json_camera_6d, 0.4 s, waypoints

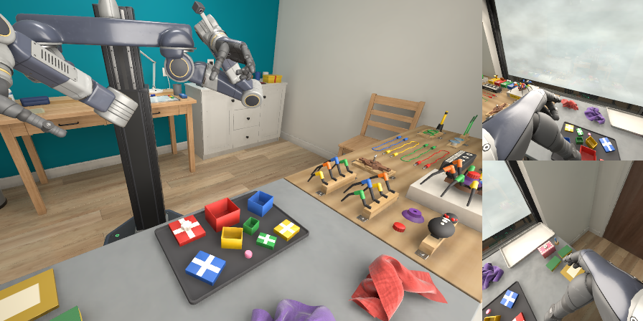R -361 -15 392, 63 70 32, -38 65 -66, 96, tips 15 -12 123, 21 106 124, 4 106 125, -13 107 122, -28 104 102. L -24 -239 633, -9 94 -33, -94 3 34, 80, tips 15 12 123, 17 -106 124, 4 -60 109, -13 -64 115, -26 -78 109. Base. Camera 451, 4 -89 -45
{"right": {"position": [-0.361, -0.015, 0.392], "rotation": [0.671, -0.293, -0.681, -0.384, 0.648, -0.658], "gripper": 0.096, "thumb": [0.015, -0.012, 0.123], "index": [0.021, 0.106, 0.124], "middle": [0.004, 0.106, 0.125], "ring": [-0.013, 0.107, 0.122], "little": [-0.028, 0.104, 0.102]}, "left": {"position": [-0.024, -0.239, 0.633], "rotation": [-0.328, -0.339, -0.882, -0.941, 0.031, 0.338], "gripper": 0.080, "thumb": [0.015, 0.012, 0.123], "index": [0.017, -0.106, 0.124], "middle": [0.004, -0.060, 0.109], "ring": [-0.013, -0.064, 0.115], "little": [-0.026, -0.078, 0.109]}, "base": [0.000, 0.000, 0.000]}

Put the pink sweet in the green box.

{"right": {"position": [-0.361, -0.015, 0.391], "rotation": [0.670, -0.295, -0.681, -0.384, 0.648, -0.658], "gripper": 0.096, "thumb": [0.015, -0.012, 0.123], "index": [0.021, 0.106, 0.124], "middle": [0.004, 0.106, 0.125], "ring": [-0.013, 0.107, 0.122], "little": [-0.028, 0.104, 0.102]}, "left": {"position": [-0.024, -0.238, 0.632], "rotation": [-0.329, -0.339, -0.881, -0.940, 0.032, 0.339], "gripper": 0.072, "thumb": [0.015, 0.012, 0.123], "index": [0.016, -0.106, 0.124], "middle": [0.007, -0.044, 0.074], "ring": [-0.010, -0.041, 0.067], "little": [-0.021, -0.039, 0.061]}, "base": [0.000, 0.000, 0.000]}
